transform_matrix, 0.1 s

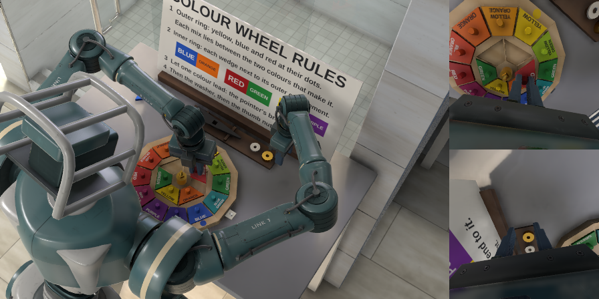R 544 -212 65, 0 0 -100, -100 1 0, 38. L 361 -52 82, 5 -7 -100, 28 -96 8, 12. Base. Camera -296 -528 1401, 47 28 -83, 56 -83 4
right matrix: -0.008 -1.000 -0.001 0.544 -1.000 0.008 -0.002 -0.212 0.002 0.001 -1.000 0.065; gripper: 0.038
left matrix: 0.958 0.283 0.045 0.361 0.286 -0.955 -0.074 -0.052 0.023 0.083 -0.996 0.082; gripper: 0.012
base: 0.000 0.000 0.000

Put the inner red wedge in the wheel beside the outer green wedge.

right matrix: -0.009 -1.000 -0.002 0.544 -1.000 0.009 -0.001 -0.212 0.001 0.001 -1.000 0.065
left matrix: 0.983 0.179 0.045 0.361 0.182 -0.980 -0.084 -0.058 0.029 0.091 -0.995 0.056; gripper: 0.008
